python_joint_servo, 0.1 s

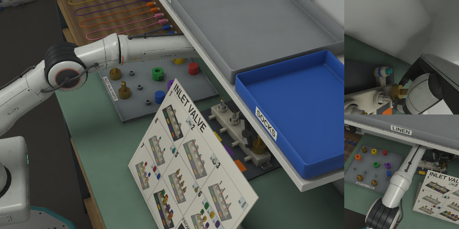R joints 0 51 44 -69 79 11, 839 -161 64, -24 -45 -86, 86 -50 3, 20, tips 20 37 177, 21 93 178, 10 64 89, -15 61 80, -31 59 72. Torso joints 320. Base. Camera 407 -1131 1130, 14 72 -68, 98 -22 -3
arm.servo_j([-0.008, 0.897, 0.774, -1.198, 1.379, 0.185])
arm.gripper.move(0.020)
arm.move_thumb(0.020, 0.037, 0.177)
arm.move_index(0.021, 0.093, 0.178)
arm.move_middle(0.010, 0.064, 0.089)
arm.move_ring(-0.015, 0.061, 0.080)
arm.move_little(-0.031, 0.059, 0.072)
torso.move(0.320)
base.move(0.000, 0.000, 0.000)

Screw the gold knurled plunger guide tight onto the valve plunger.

arm.servo_j([-0.012, 0.762, 1.034, -1.196, 1.113, 0.184])
arm.gripper.move(0.024)
arm.move_thumb(0.020, 0.034, 0.177)
arm.move_index(0.021, 0.096, 0.178)
arm.move_middle(0.009, 0.064, 0.089)
arm.move_ring(-0.015, 0.060, 0.080)
arm.move_little(-0.030, 0.059, 0.073)
